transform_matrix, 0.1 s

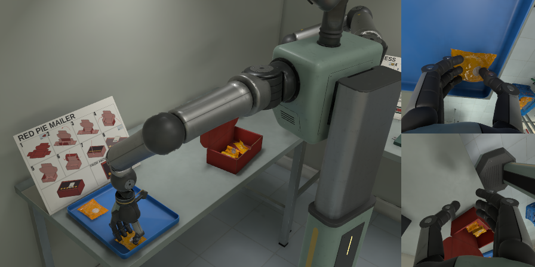R 419 -256 134, -13 10 -99, -97 21 15, 30, tips 0 -25 145, 23 23 147, 0 23 146, -23 23 147. L 243 594 23, 0 -1 -100, -96 -28 0, 31, tips 0 31 145, 23 -17 147, 0 -18 147, -23 -18 146. Base. Camera -718 1028 1051, 69 -51 -52, -58 -81 2
right matrix: -0.222 -0.966 -0.131 0.419 -0.973 0.210 0.100 -0.256 -0.069 0.150 -0.986 0.134; gripper: 0.030; thumb: 0.000 -0.025 0.145; index: 0.023 0.023 0.147; middle: 0.000 0.023 0.146; ring: -0.023 0.023 0.147
left matrix: 0.280 -0.960 0.001 0.243 -0.960 -0.280 -0.005 0.594 0.005 0.001 -1.000 0.023; gripper: 0.031; thumb: 0.000 0.031 0.145; index: 0.023 -0.017 0.147; middle: 0.000 -0.018 0.147; ring: -0.023 -0.018 0.146
base: 0.000 0.000 0.000

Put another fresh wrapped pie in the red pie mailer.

right matrix: -0.222 -0.966 -0.132 0.419 -0.973 0.210 0.101 -0.255 -0.070 0.151 -0.986 0.134; thumb: 0.000 -0.026 0.145; middle: 0.000 0.023 0.147; ring: -0.023 0.022 0.146
left matrix: 0.279 -0.960 0.001 0.243 -0.960 -0.279 -0.006 0.594 0.006 0.001 -1.000 0.021; gripper: 0.026; index: 0.023 -0.012 0.147; middle: 0.000 -0.013 0.147; ring: -0.023 -0.013 0.146
